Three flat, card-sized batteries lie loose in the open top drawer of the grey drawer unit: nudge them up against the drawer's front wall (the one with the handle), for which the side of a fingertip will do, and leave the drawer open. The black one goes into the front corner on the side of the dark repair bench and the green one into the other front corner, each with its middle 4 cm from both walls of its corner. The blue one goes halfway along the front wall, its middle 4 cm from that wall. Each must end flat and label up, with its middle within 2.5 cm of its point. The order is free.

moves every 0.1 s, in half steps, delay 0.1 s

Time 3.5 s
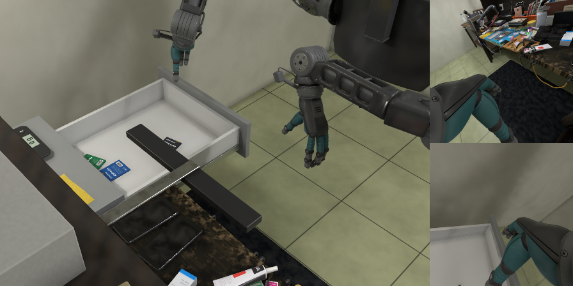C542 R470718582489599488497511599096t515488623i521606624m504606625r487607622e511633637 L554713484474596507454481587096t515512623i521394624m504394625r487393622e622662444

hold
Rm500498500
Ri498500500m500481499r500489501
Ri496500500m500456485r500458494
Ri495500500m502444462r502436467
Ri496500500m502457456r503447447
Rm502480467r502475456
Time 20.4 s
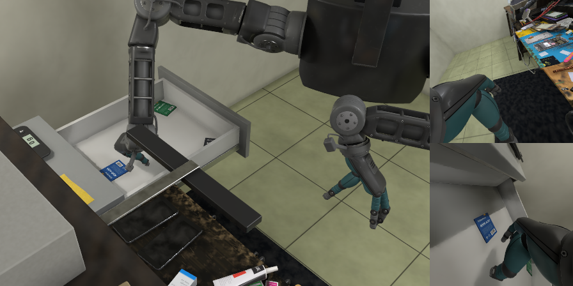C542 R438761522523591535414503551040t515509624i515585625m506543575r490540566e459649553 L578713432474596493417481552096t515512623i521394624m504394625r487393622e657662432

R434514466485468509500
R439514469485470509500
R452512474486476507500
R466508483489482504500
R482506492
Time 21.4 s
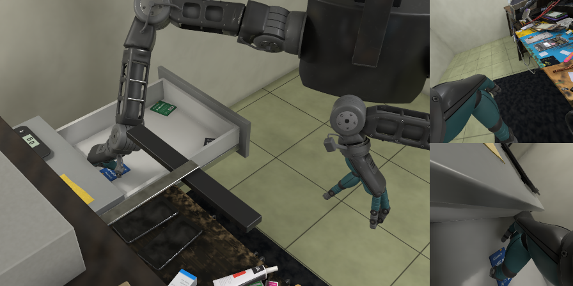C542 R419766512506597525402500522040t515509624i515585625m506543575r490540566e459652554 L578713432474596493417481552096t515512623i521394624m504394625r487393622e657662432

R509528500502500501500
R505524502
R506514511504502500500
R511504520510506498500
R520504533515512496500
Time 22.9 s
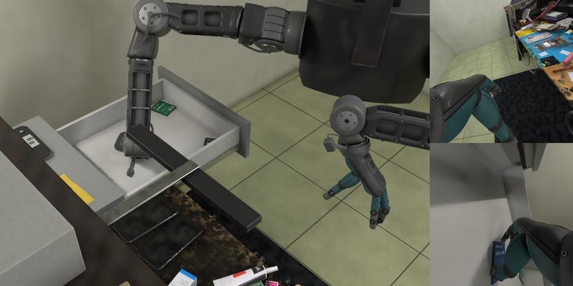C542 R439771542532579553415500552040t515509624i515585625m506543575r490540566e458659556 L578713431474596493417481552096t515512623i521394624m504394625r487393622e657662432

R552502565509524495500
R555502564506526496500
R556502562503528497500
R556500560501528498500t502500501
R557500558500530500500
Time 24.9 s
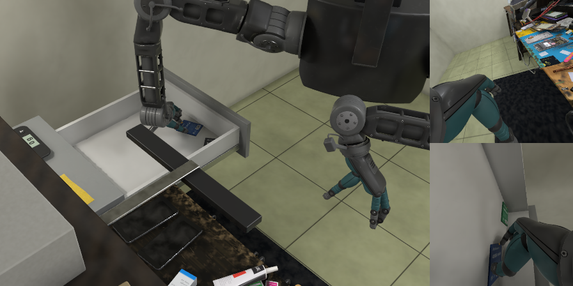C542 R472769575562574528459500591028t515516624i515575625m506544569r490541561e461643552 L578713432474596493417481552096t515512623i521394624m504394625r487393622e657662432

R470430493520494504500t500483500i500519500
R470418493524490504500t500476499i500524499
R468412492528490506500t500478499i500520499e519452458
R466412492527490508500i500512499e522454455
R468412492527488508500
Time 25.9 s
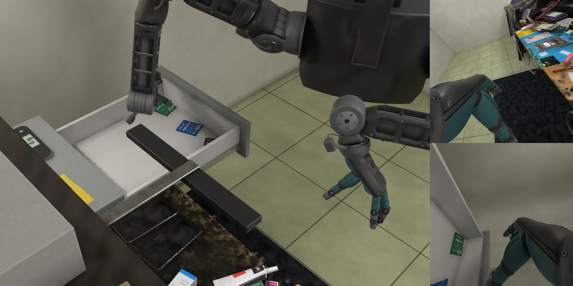C542 R456729574547562563448462577071t515488623i515604624m506544575r490540566e470621536 L578713431474596493417481552096t515512623i521394624m504394625r487393622e657662432

hold
hold
hold
hold
hold
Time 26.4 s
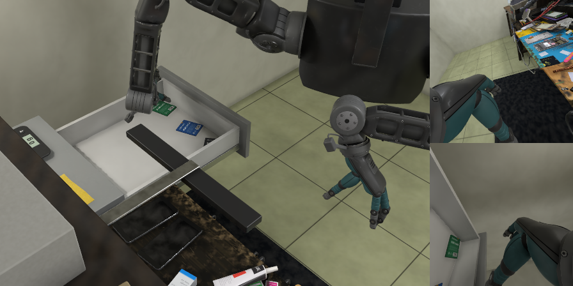C542 R455727574547562564448461576071t515488623i515604624m506544575r490540566e471620536 L578713432474596493417481552096t515512623i521394624m504394625r487393622e657662432

hold
hold
hold
hold
hold
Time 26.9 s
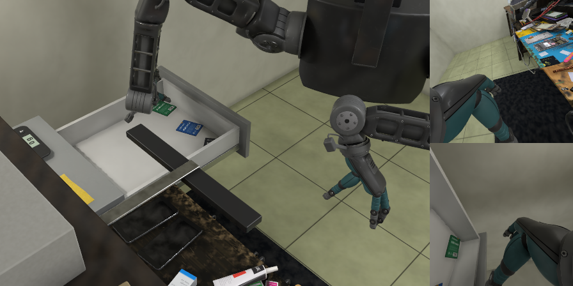C542 R455727574547562564448461576071t515488623i515604624m506544575r490540566e471621536 L578713432474596493417481552096t515512623i521394624m504394625r487393622e657662432

done
